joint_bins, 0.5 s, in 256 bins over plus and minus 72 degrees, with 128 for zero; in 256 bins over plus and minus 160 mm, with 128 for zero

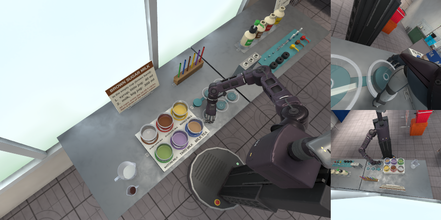R joints 54 52 -93 86 110 -61 -106, 355 -193 20, 0 0 -100, -56 83 0, 81, tips 7 -14 101, 21 92 101, 2 93 101, -13 88 101, -24 96 80. Torso joints 742. Base. Camera 362 353 1186, 20 -32 -93, -82 -57 2

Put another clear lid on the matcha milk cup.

146 141 128 154 130 119 148 249 128 128 128 128 128 128 128 128 128 128 128 128 128 128 128 127 128 128 128
